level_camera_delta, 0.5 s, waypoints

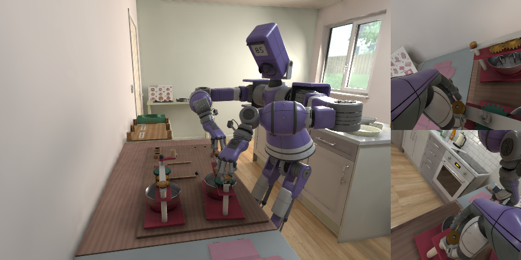R 101 362 905, 0 100 1, 55 1 -83, 29, tips 15 25 124, 24 69 126, 6 69 125, -10 40 66. L 112 363 675, 0 100 0, 69 0 73, 28, tips 16 -26 125, 24 -69 125, 7 -69 126, -10 -40 65. Base. Camera 542, 0 28 96, 100 0 0

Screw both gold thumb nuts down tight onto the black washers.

R501500499499382499493t500505500i499494500m500496501r500500500 L499500501499384500493t499495500i500504500m500506500r500500500 B500500500
